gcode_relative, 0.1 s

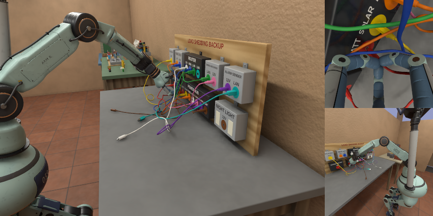R 657 320 70, 68 -1 -73, -73 1 -68, 1, tips 0 -6 130, 9 4 133, -9 4 133. Base. Camera 315 -786 424, 22 91 -35, 97 -25 -4

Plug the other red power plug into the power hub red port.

G91 G1 X0.2 Y0.4 Z0.3 A0.0 B0.0 C0.0 S0.0
